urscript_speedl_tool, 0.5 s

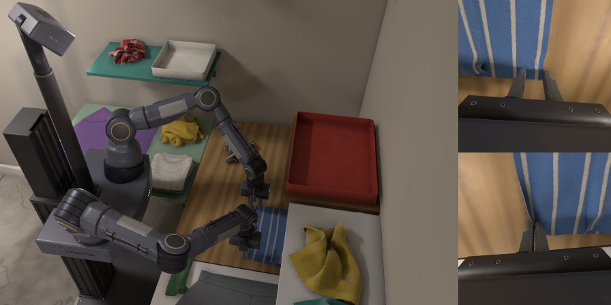R 33 1391 881, 1 100 0, 98 -1 -22, 2. L 80 1385 1104, 2 100 0, -97 2 22, 29. Base. Camera 2154, -1 70 72, 100 2 0

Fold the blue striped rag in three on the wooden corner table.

speedl(in_tool([0.000, 0.000, 0.000, 0.00, 0.00, 0.00]), a=5) # right
rq_move(246) # right
speedl(in_tool([0.000, 0.000, 0.008, 0.00, 0.00, 0.00]), a=5) # left
rq_move(188) # left
set_base([0.000, 0.000, 0.000])
